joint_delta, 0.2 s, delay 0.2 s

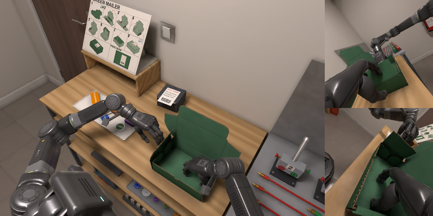R joints 109 39 -88 91 116 -64 -40, 545 -87 837, 1 0 -100, 6 100 0, 52, tips 15 13 125, 24 81 125, 6 81 125, -10 40 66, -21 39 60. L joints 84 51 -50 96 124 -63 -42, 530 120 926, 4 -51 -86, -15 85 -51, 52, tips 15 -13 124, 24 -80 125, 6 -80 125, -10 -40 66, -21 -39 60. Torso joints 126. Base. Camera 142 -248 1686, 53 44 -73, 63 -77 0

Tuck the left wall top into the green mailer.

R488503493503494508496503t501497500i500505500m500498500r500500500l501500500 L578395442439435425537501t500500500i500500500m500499500r500500501l501500500 T499
